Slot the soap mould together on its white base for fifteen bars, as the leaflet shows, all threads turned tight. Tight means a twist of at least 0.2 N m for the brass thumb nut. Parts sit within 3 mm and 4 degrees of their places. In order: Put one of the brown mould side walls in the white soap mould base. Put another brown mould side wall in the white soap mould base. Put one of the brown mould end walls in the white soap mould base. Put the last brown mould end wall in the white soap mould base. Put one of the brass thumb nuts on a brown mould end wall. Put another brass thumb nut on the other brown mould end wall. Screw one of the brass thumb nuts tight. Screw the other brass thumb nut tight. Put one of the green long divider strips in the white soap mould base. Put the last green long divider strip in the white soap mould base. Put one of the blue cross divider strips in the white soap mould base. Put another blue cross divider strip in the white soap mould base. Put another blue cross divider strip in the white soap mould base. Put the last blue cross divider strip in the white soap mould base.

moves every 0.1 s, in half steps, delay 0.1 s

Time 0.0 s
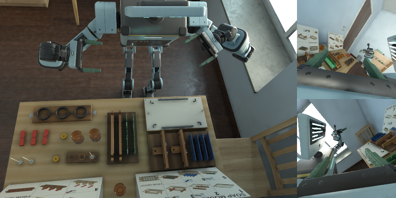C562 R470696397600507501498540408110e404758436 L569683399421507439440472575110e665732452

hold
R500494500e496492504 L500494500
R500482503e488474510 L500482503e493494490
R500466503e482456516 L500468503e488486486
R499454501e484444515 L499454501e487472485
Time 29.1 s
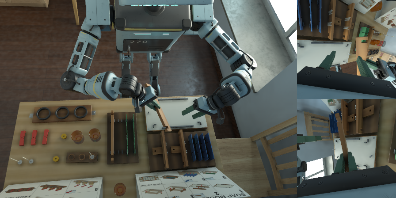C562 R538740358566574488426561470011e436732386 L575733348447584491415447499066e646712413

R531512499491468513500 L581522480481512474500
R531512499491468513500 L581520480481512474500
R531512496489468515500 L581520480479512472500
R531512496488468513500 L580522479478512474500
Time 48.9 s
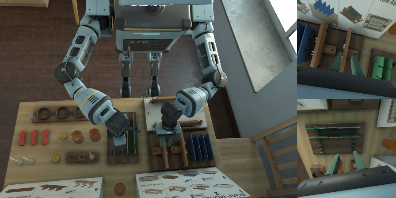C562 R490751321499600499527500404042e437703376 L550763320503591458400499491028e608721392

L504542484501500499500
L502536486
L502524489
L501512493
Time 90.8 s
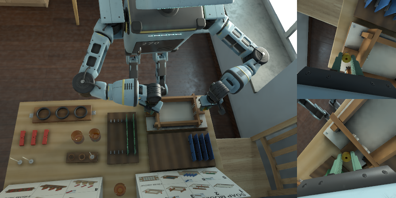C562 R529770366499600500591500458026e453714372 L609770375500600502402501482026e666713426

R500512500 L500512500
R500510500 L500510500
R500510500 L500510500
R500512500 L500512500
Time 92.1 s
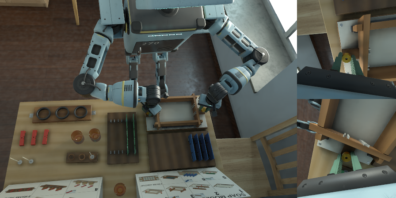C562 R528774366499600500558500418026e453719374 L609774375501600501406500534026e666713426

R501502499499608499500 L500500500501606501500
R500502497500608500500e500514506 L500500500500604500500e500486497
R501502496500608500500 L500500500501604501500
R501502496500606500500 L499500501501606501500
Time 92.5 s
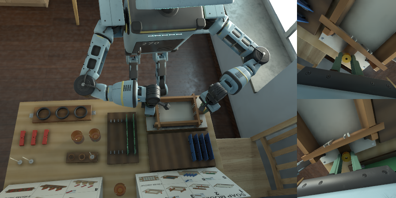C562 R528774366500600500482499402026e453723375 L609774375501600501458500591026e667711425

R500502494500608500500 L499500501500606500500
R500502494499608501500 L499500501501606501500
R500502494499608501500 L499500501501606501500e500488497
R498502493497608500500 L499500501500606500500
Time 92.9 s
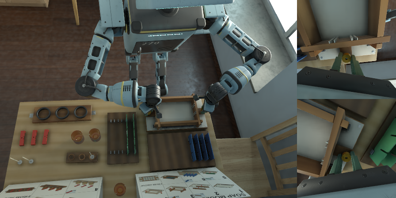C562 R529774366499600500417499444026e454728377 L609774375501600501535499594026e667709425

R498500493497608500500 L499500501500606500500
R498500493499608501500 L499500501501604501500
R497500492500608500500 L499500501503604500500e501488496
R497500492499608501500 L499500501501604499500
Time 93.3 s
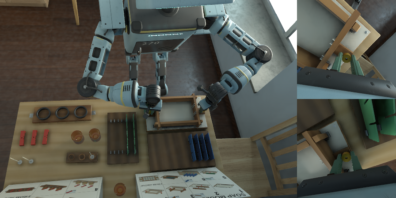C562 R529774367499600499402499520026e455733380 L609774375501600500592499540026e667707424

R495500493499608501500 L499500501500606500500
R495500493499608501500 L499500501500604500500
R494500492499602501500 L499500501500598500500
R494500492499564501500 L499500501501562499500e500490497
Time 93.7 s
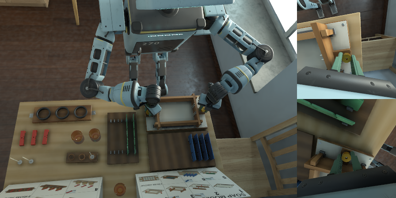C562 R529774367499600500446500584026e457740383 L609774375500600500593500463026e667705424

hold
R493500493499506501500
hold
hold
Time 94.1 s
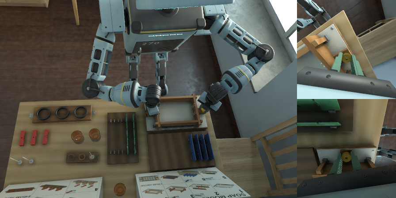C562 R529774367499600499471500596026e458742384 L609774375500600500579500439026e667704423

R499500499500500500500
L500500500500500500500
hold
hold
R500500500
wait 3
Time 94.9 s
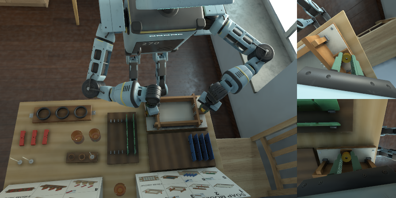C562 R529774367499600499471500596026e458742384 L609774375501600500579500439026e667704424

R500500500500500500510 L499500501500500500510
R500500500500500500509 L499500501500500500509
L500500500
R499500499499472501500e489470482 L501500499500470500500
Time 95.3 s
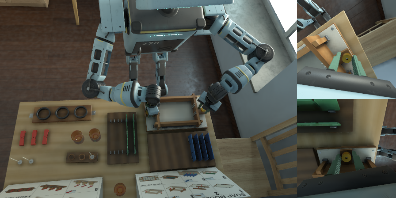C562 R529774367499600499471500596035e458742384 L609774375501600500579500439035e667704424

R498500496499426501500e476430461 L501500499500426500500
R497500494500398500500e473416459 L500500500500398500500
R497500497501390501500 L501500501500390500500
R499500501500390500500 L501500501500390500500
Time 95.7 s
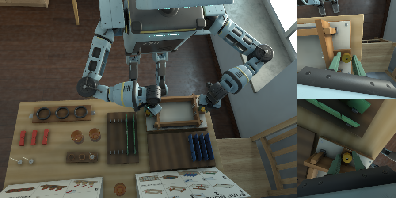C562 R529775366498600499424500566035e455730378 L609774375501600500600499491035e667705424

R500500503501390499500 L500500500500388500500
R500500500500390500500e494472489 L500500500500390500500
R501500499500388500500 L500500500500390500500e499504499
R500500500500388500500 L500500500500388500500
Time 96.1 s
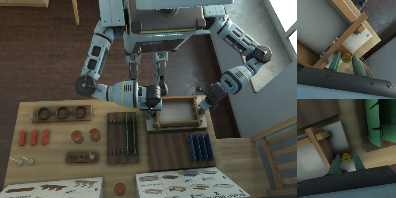C562 R529775366499600498401499488035e453724375 L609774375501600501573499568035e667708424

R500498500500390500500 L500500500500388500500
R501498501501390499500 L500500500500390500500
R500500500500390500500 L500500500500390500500
R500502500500390500500 L500500500500390500500e499506501
